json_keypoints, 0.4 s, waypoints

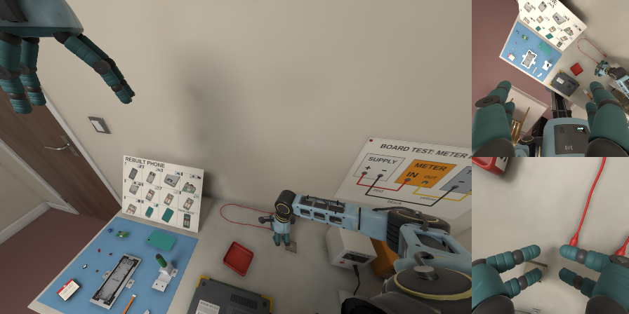R 392 -315 850, -4 1 -100, 94 -33 -4, 22, tips 19 -20 109, 19 19 109, -19 19 109, -19 -19 109. L 472 121 1464, 0 0 -100, 0 -100 0, 112, tips 19 66 131, 19 -66 131, -19 -66 131, -19 66 131. Base. Camera 136 -31 1542, 75 -27 -61, -34 -94 0
{"right": {"points": [397.6, -316.5, 970.4, 372.4, -308.0, 851.4, 412.5, -321.8, 849.5], "thumb": [18.6, -19.5, 108.8], "index": [18.6, 19.0, 109.0], "middle": [-18.6, 19.2, 108.7], "ring": [-18.6, -19.3, 108.8]}, "left": {"points": [472.4, 120.3, 1583.8, 472.4, 54.7, 1463.7, 472.3, 186.4, 1464.0], "thumb": [18.6, 66.1, 131.0], "index": [18.6, -66.1, 131.0], "middle": [-18.6, -66.1, 131.0], "ring": [-18.6, 66.1, 131.0]}, "base": [0.0, 0.0, 0.000]}

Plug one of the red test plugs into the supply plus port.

{"right": {"points": [442.6, -298.5, 956.0, 424.4, -286.8, 836.1, 459.9, -310.5, 835.9], "thumb": [18.6, -19.6, 108.8], "index": [18.6, 19.0, 109.1], "middle": [-18.6, 19.1, 108.6], "ring": [-18.6, -19.2, 108.7]}, "left": {"points": [472.5, 120.8, 1583.8, 472.4, 55.0, 1463.8, 472.3, 186.7, 1463.9]}}
